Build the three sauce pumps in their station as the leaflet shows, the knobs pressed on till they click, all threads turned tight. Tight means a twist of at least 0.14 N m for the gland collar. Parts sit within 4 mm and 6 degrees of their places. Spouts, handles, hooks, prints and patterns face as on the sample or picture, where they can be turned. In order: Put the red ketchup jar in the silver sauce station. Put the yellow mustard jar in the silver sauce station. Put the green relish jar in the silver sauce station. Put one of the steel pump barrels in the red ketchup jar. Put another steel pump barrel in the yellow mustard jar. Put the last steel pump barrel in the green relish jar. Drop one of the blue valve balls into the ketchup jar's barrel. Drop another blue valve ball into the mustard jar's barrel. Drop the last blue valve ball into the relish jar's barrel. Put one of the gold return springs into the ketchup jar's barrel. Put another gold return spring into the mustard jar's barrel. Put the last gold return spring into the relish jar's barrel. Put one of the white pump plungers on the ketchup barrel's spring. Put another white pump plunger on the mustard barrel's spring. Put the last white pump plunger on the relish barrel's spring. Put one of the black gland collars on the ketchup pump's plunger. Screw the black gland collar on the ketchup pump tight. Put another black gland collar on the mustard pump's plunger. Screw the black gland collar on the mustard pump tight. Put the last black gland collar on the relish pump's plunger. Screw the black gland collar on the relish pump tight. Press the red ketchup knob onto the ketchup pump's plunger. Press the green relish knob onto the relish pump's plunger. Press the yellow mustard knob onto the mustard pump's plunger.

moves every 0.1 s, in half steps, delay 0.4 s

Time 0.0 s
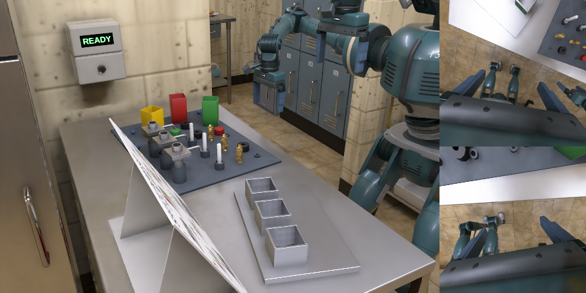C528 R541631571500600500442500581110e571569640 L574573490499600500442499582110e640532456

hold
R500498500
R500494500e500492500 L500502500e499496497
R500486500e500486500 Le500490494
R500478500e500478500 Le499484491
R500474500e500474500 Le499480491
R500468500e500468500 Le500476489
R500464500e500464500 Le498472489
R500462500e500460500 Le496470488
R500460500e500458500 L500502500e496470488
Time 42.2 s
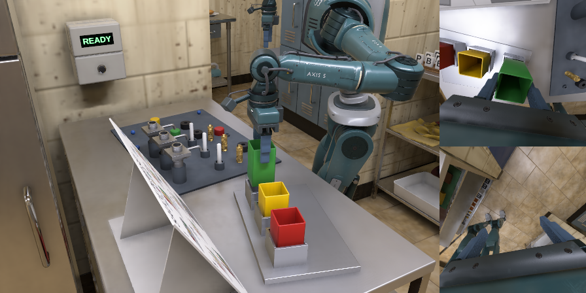C528 R553604697500600500523500597110e624543720 L523617455499600501484499599055e598572458

L502504501
L504508500
L504508500
L502508501
L500510500
L500510500
L500510500
L500510500
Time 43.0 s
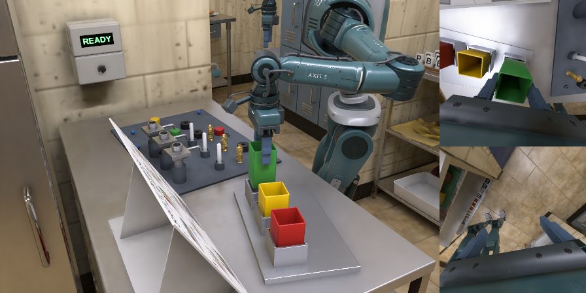C528 R553604697500600500523500597110e624543720 L524618455499600501484499599055e599572458

L500512500
L500512500
L500512500
L500510500
L501510498e503508502
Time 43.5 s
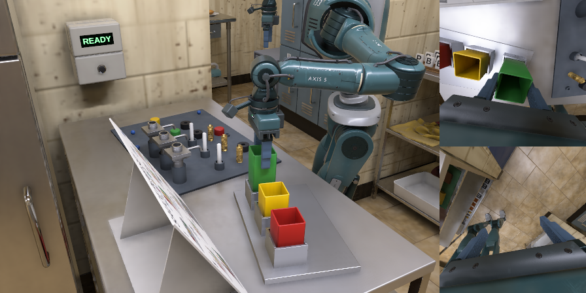C528 R553604697500600500523500597110e624543720 L524620455499600501484499599055e599572458

L501512498
L500512500
L500510500
L500510500
L500512500
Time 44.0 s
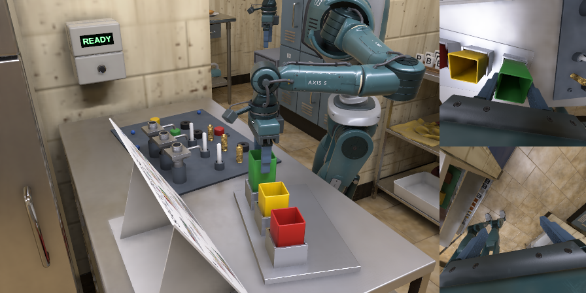C528 R553604697500600500523500597110e624542720 L524624455499600501484499599055e600572458

L500512500
L500510500
L502510501
L502512501
L500512500
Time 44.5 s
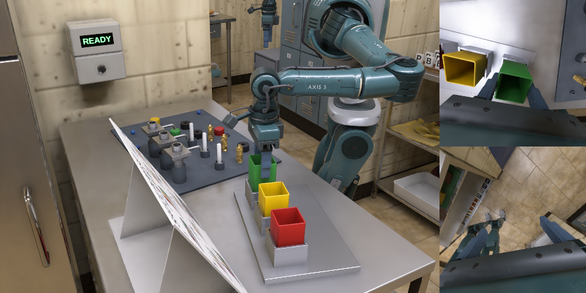C528 R553604697500600500523500597110e624542720 L524627455499600501484499599055e600573458

L498510499
L500510500
L500512500
L500512500
L500510500
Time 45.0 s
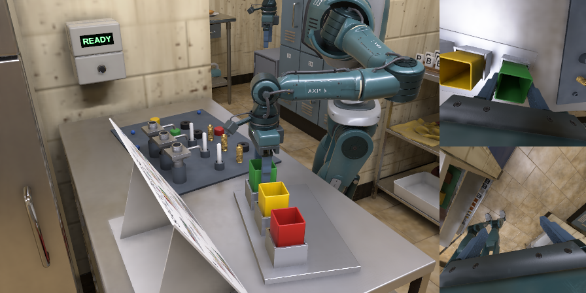C528 R553604697500600500523500597110e624542720 L524630455499600501484499599055e600572458

L500500500
hold
hold
hold
hold
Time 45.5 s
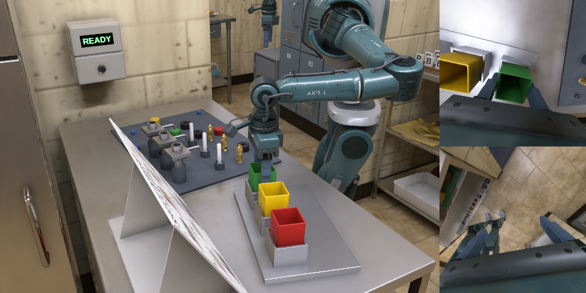C528 R553604697500600500523501597110e624542720 L524632455499600501484499599055e599572458

hold
L500500500500500500514
hold
hold
hold
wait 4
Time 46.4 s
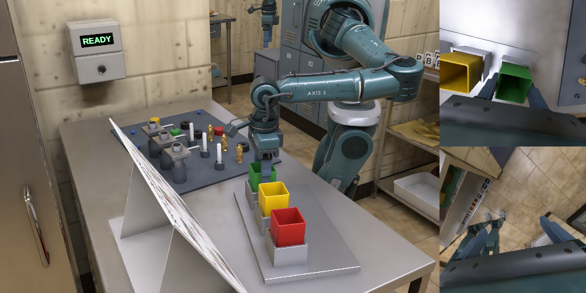C528 R553604697500600500523500597110e624542720 L524632455499600501484499599058e600572458

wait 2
L500478500
L497454501
L492440505
L480440511500496500500
L455454525500492500500e451492492
L431474538500488500476e429486491
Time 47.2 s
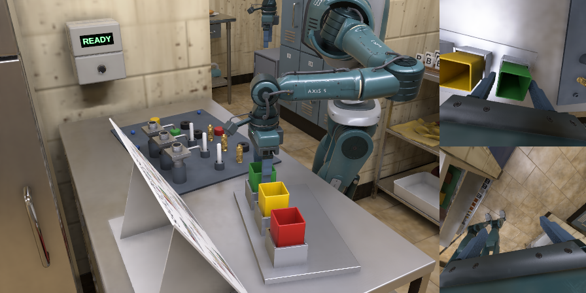C528 R553604697500600500523500597110e624542720 L524629455499600501484499599069e600572458

L414490547500484500500e412474492
L408498550500482500500e404466497
L407500552500480500500
L407500552500480500500
L407500552502480501500
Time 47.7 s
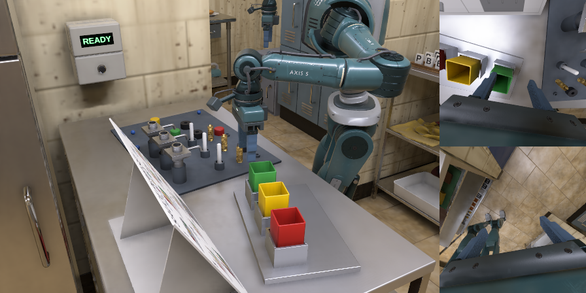C528 R553604697500600500523500597110e624542720 L513617461498600501477499597061e591569457

L407500552502480501500
L408502550500482500500
L413502549500484500500
L428500539499488502500e427474541
L449500528499492502500e451480532
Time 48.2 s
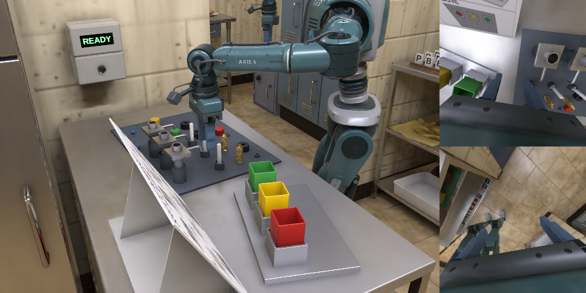C528 R553604697500600500523500597110e624542720 L488617475499600501460499592045e564559459

L473498514e476492516
hold
hold
hold
L503512499
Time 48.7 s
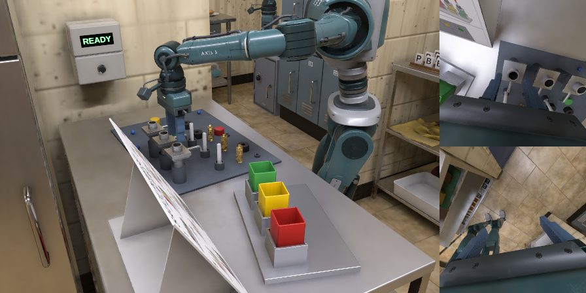C528 R553604697500600500523500597110e624543720 L469617486499600501449499586045e543552469

L504526498
L505536496
L504538498
L503532499
L500522500
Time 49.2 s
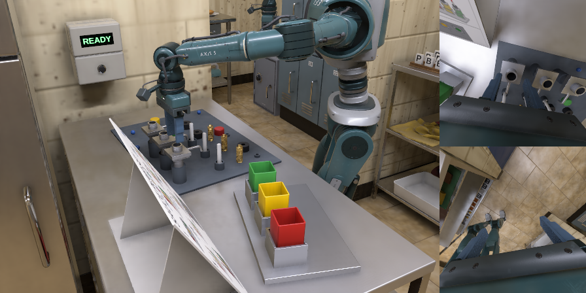C528 R553604697500600500523500597110e624542720 L469619486499600501450499586045e542552469

hold
hold
hold
L500500500502500501477
hold
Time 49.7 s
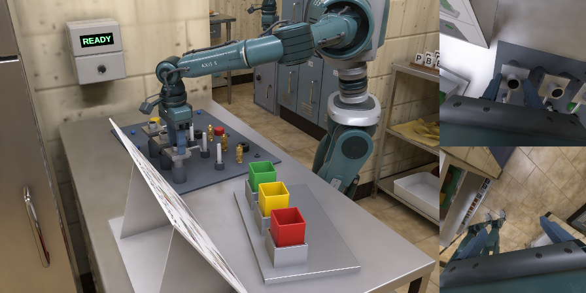C528 R553604697500600500523500597110e624542720 L470627485499600501450499586045e541554469

hold
hold
hold
hold
L500500500500500500493
L500500500500500500504
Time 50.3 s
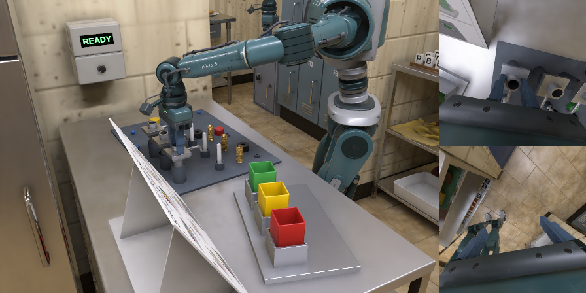C528 R553604697500600500523500597110e624542720 L469627485498600502450498586028e542554469

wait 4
L500476500
L500452500
L500430500
L505424496
L519438476500502500500
L534458455500506500500
L550468434500508500500
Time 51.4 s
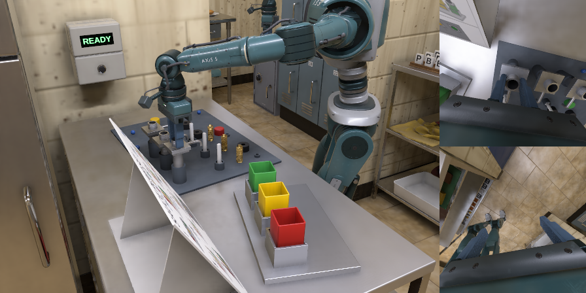C528 R553604697500600500523500597110e624542720 L470621485499600501450498586027e542554469

L559470423500508500500
L562472418500510500500
L562470418500512500500
L564470419498512499500
L565472417498512499500
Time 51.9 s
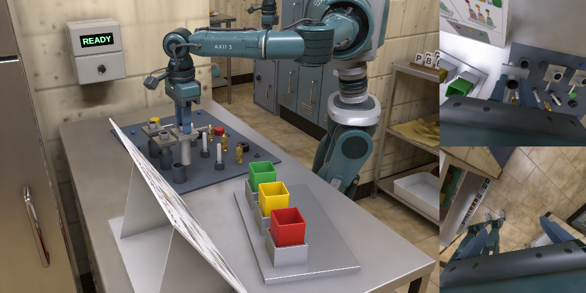C528 R553604697500600500523500597110e624542720 L478607474498600501453498588028e551553464

L563472416498512499500e548530493
L563470416500512500500
L562470418500512500500
L564470419498512499500
L564472419498512499500
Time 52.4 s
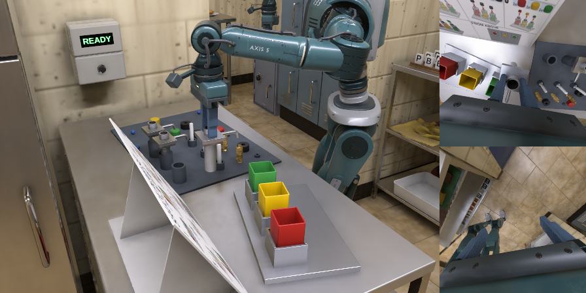C528 R553604697500600500523500597110e624542720 L495600452498600501463499593028e568560458

L562474418498512499500
L562490418498512499500e525490496
L562504418498512499500e530482497
L562514418498510499500e524486498
L556518424499508502500
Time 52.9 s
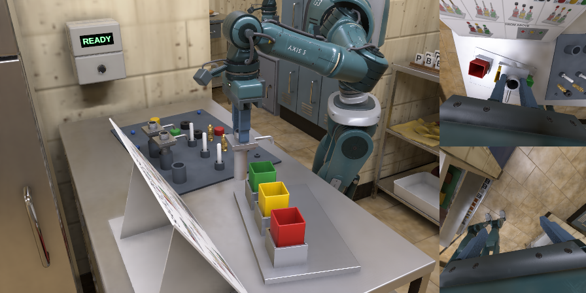C528 R553604697500600500523500597110e624542720 L512593430498600501474499597027e577565456

L543528442499506502500
L528538461498504499500
L513560482
L503576495
L500572500
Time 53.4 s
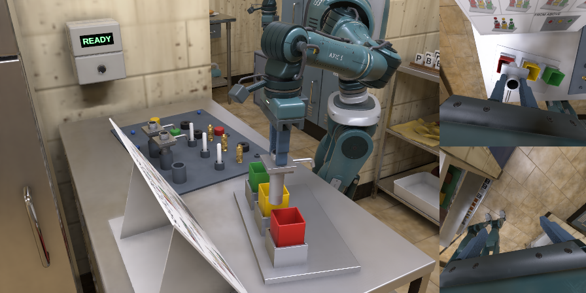C528 R553604697500600500523500597110e624542720 L528596409498600501483499599027e583563456

L499554502
L501528503
hold
hold
hold
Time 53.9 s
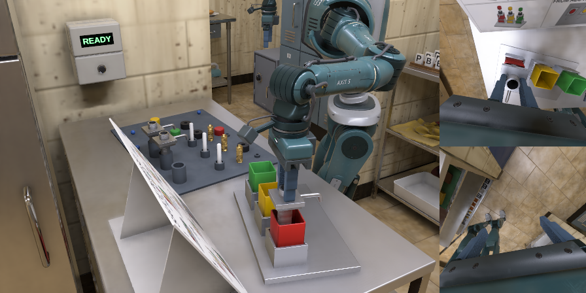C528 R553604697500600500523500597110e624542720 L531613405498600500484500599027e587565456

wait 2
L500500500499500502500
L503504499495500504500
L505506499491500507500
L507506500491500507500e527520505
L506506501491500507500
L503508502492500505500
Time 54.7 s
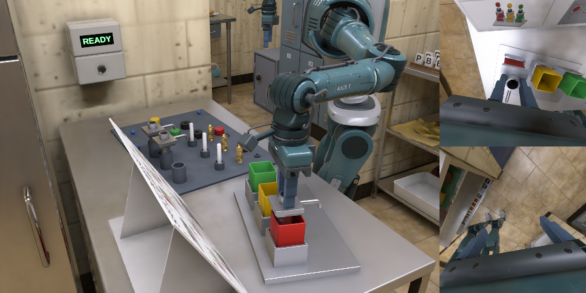C528 R553604697500600500523500597110e624542720 L531616406498600500484500599027e588566456

L502508504495500504500
L501506503
L502506501499500502500
L503504502
L505500508
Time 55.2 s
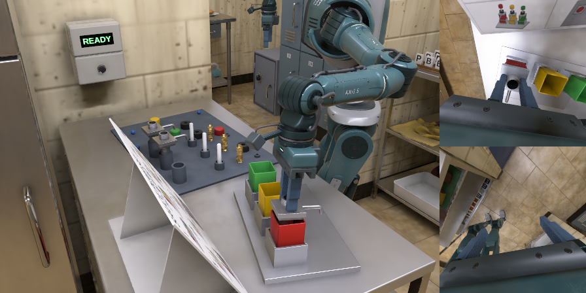C528 R553604697500600500523500597110e624542720 L532618406493599492484507598027e594570457

L503502506505500496500
L502504501510500492500
L499506497512502491500
L498508496510500492500
L498508496506500494500
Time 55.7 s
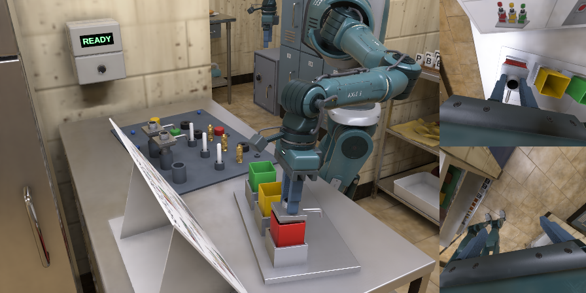C528 R553604697500600500523500597110e624542720 L533620406491599491484508598027e597571458

L499506497
L500498500
L500498500500500500500
hold
hold
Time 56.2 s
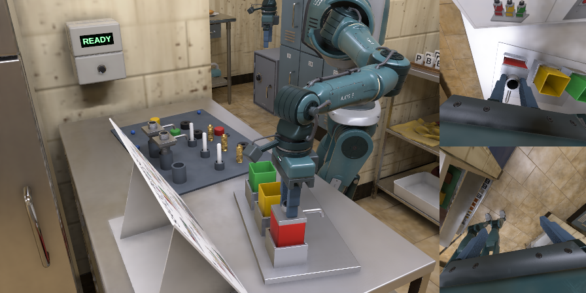C528 R553604697500600500523500597110e624542720 L532622406498600500484500599028e589568456

hold
hold
L500498500500500500510
L500500500
hold
hold
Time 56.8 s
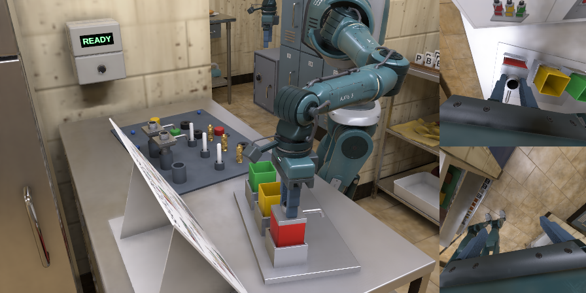C528 R553604697500600500523500597110e624542720 L532622406498600500484500599027e589568456

hold
hold
L499478502
L495458504500500500508
L485450517500498500500
L474458533
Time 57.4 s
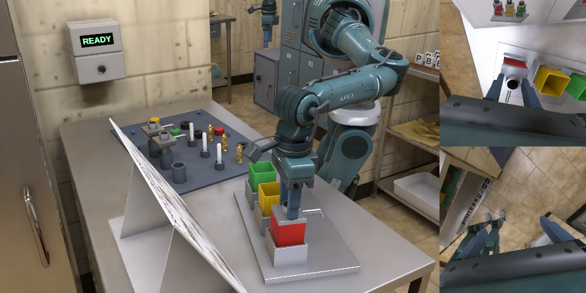C528 R553604697500600500523500597110e624542720 L532622406498600500484500599037e589568456

L459476555501496498500
L446492573501492498500
L438502582500492500500
L436506585502492501500
L436508585502490501500e472500500
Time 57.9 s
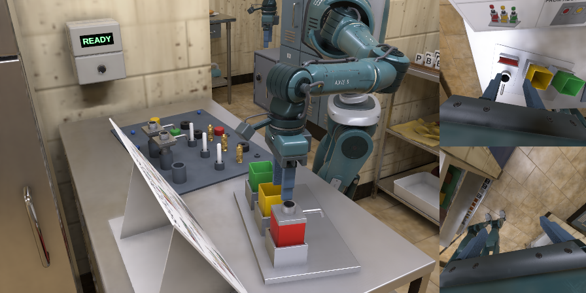C528 R553604697500600500523500597110e624542720 L528612411498600500483500599045e589567456

L436506585502490501500
L436506585502490501500
L436506585501490498500
L437506584501490498500
L437508584502490501500
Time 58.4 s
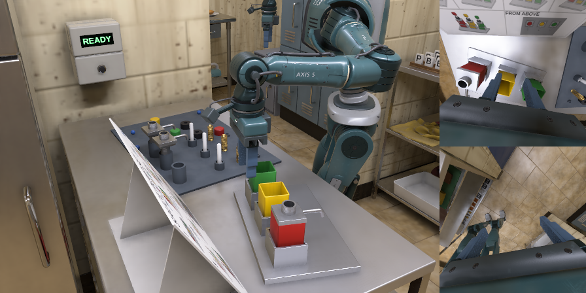C528 R553604697500600500523500597110e624542720 L512612433498600500475500597045e585566456

L437506584502488501500
L436506585502488501500
L436506585500490500500
L437506584500490500500
L437506584502490501500
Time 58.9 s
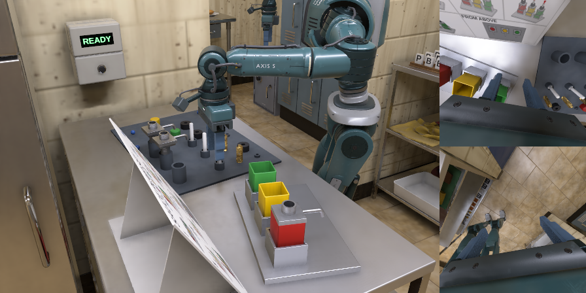C528 R553604697500600500523500597110e624542720 L495614456499600501466499594045e572561457

L436508585502490501500
L434506584500490500500e424478543
L435506583500492500500e425476549
L436504581500492500500
L442506579500494500500
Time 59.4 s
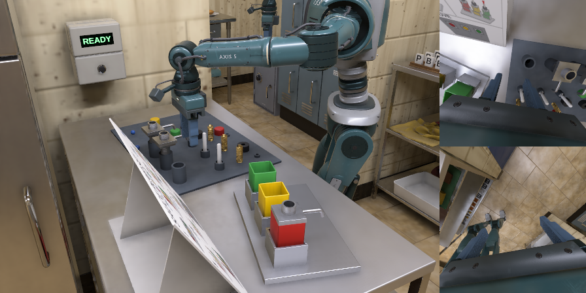C528 R553604697500600500523500597110e624542720 L478616479499600501457498590045e553555462

L453506565502496501500
L466504545502496501500
L482502522
hold
hold
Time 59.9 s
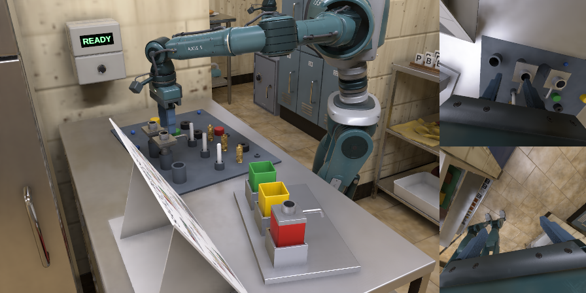C528 R553604697500600500523500597110e624542720 L461617501500600501451499587045e533551476

hold
hold
L500520500
L500540500499502502500
L500544500
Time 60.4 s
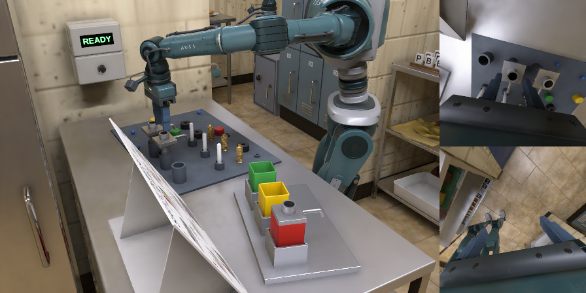C528 R553604697500600500523500597110e624542720 L458618505500600502449498586045e529551481

L500534500
L500518500
hold
L500500500
L500500500500500500477
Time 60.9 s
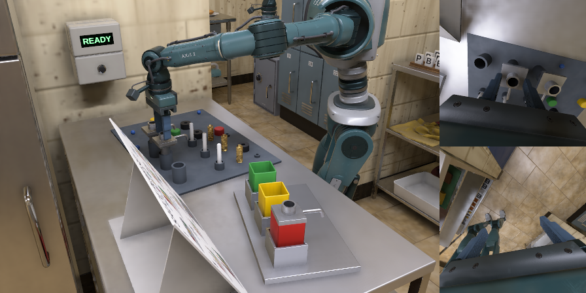C528 R553604697500600500523500597110e624542720 L458625505499600501450498587045e528554481

hold
hold
hold
hold
hold
L500500500500500500493
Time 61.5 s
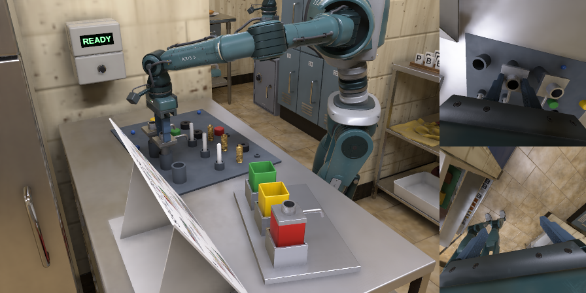C528 R553604697500600500523500597110e624542720 L458626505499600501450498587032e528554481

L500500500500500500504
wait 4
L500476500
L498450499e504478498
L498430499e506468497
L505426496
L519440479500502500500
L538458460500504500500
L557472438500506500500
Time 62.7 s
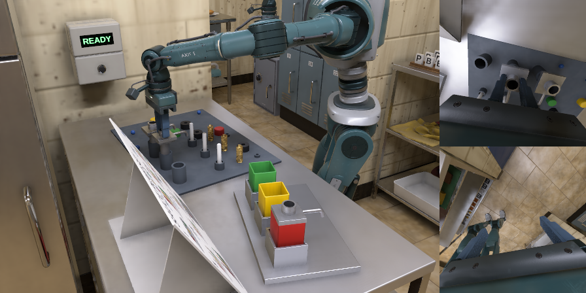C528 R553604697500600500523500597110e624542720 L458622504499600501450498587028e528553481

L568472428500508500500
L571472423500510500500
L571474423500512500500
L571474423499512497500
L571474423499512497500
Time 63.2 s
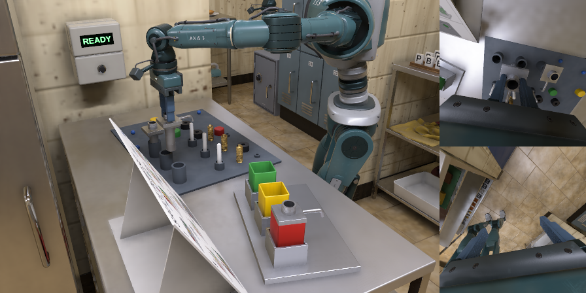C528 R553604697500600500523500597110e624542720 L465608497499600501452498588028e537549473

L571474423500512500500
L572474424500512500500
L572472424500514500500
L572472421498514499500e562536490
L572474421498512499500e552538494
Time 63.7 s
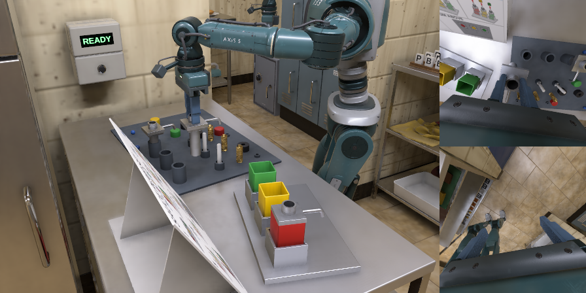C528 R553604697500600500523500597110e624542720 L484602476499600501462499592028e558555461

L571478423500512500500e551528495
L571488423500512500500e558514497
L572500421498510499500e558496497
L571508423498508499500e559484498
L568512428500508500500e558476499
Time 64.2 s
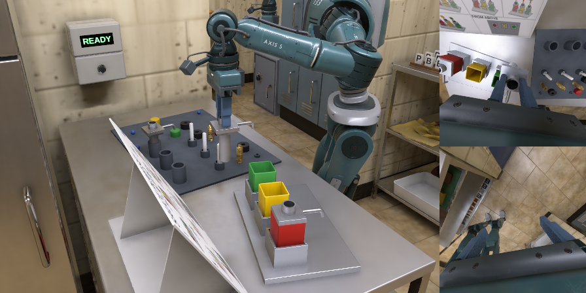C528 R553604697500600500523500597110e624542720 L504595455498600501473499596028e575564457

L550520446500506500500e546478501
L531534467500504500500e536478502
L514558485e524486503
L505576496
L502572501
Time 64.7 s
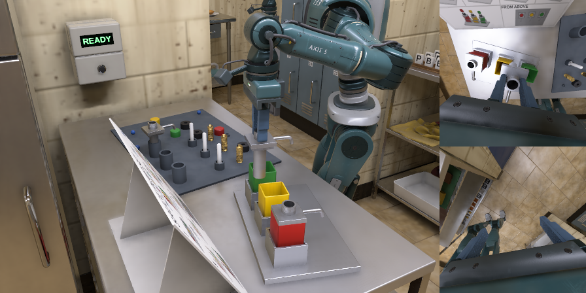C528 R553604697500600500523500597110e624542720 L522596435498600501482499598028e591564456

L502554501
L502526501
hold
L500498500
hold
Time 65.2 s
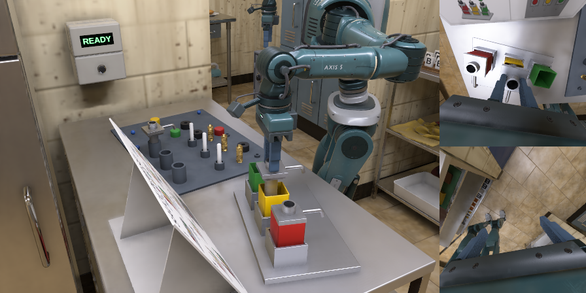C528 R553604697500600500523500597110e624542720 L526611430498600501484499599028e597561457

hold
L502502501496502502500
L503504502491502507500
L506506501490502508500
L507506500491502507500
L504508500492500505500
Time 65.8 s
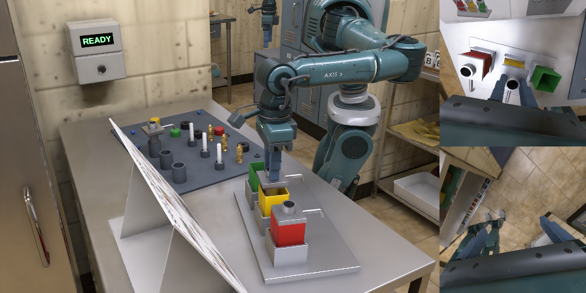C528 R553604697500600500523500597110e624542720 L527615430498600500484499599028e598561457

L501508503494500503500
L501508503496500502500
L502506501
L502502504
L505500508
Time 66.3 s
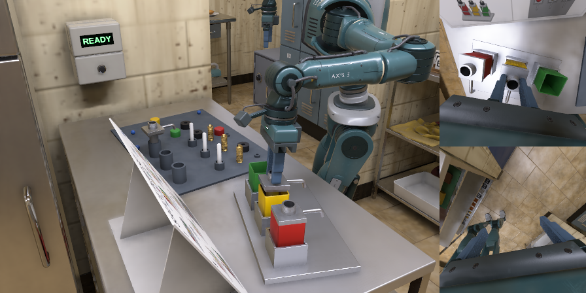C528 R553604697500600500523500597110e624542720 L528618430492599492485506599028e603562458

L504502505505500496500
L502506501511500493500
L497508498512500491500
L498508496510500492500
L498506496506500494500
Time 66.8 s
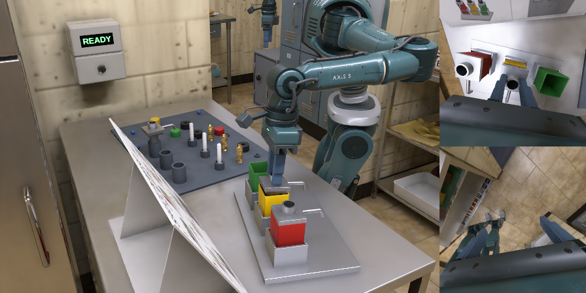C528 R553604697500600500523500597110e624542720 L528619431492599492485507599028e605562458

L499504497
L499506497
L500498500
hold
hold
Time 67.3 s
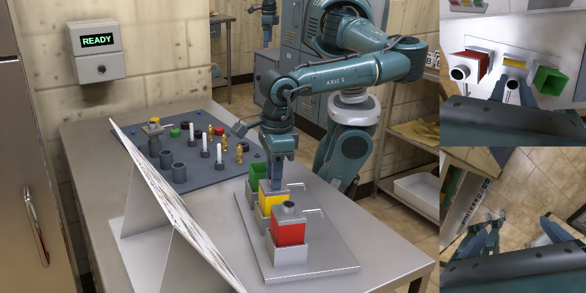C528 R553604697500600500523500597110e624542720 L528621431498600500485499599028e599561457

hold
hold
hold
L500500500502500501510
hold
hold
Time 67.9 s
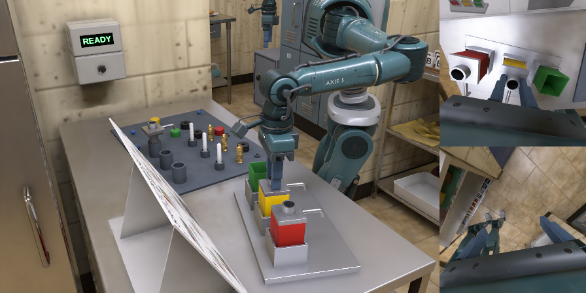C528 R553604697500600500523500597110e624542720 L528621431498600500485500599027e599561457

hold
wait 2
L500478500
L496456502500500500508
L484450516
L471458534503498499500
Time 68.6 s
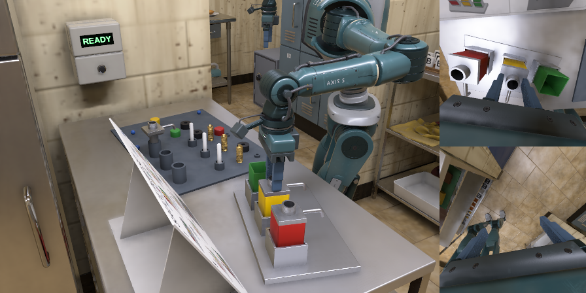C528 R553604697500600500523500597110e624542720 L528621431498600501485499599037e599561457

L452476553501496498500
L439492568500492500500
L433502579500492500500
L432506581500492500500
L429508581500490500500
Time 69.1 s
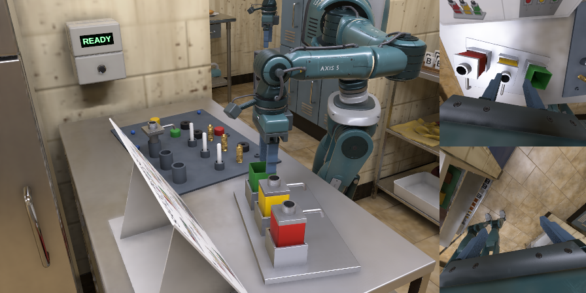C528 R553604697500600500523500597110e624542720 L524611435498600502484498599045e597560456

L429508581500490500500
L432508581500490500500
L432506581502490501500
L430506580502490501500
L430506580500490500500
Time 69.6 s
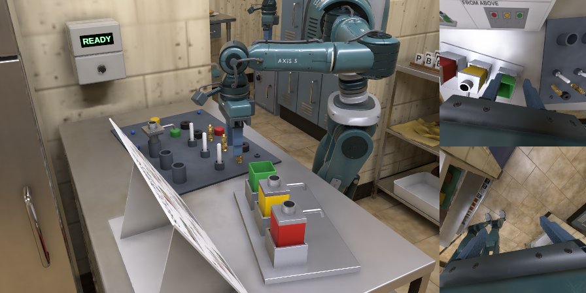C528 R553604697500600500523500597110e624542720 L505612456499600501476499597045e583558456

L432506581500488500500
L432506581500488500500
Re500500500 L432508581500490500500e418494537
L429508581500490500500e418492545
L429504581502490501500e420494550
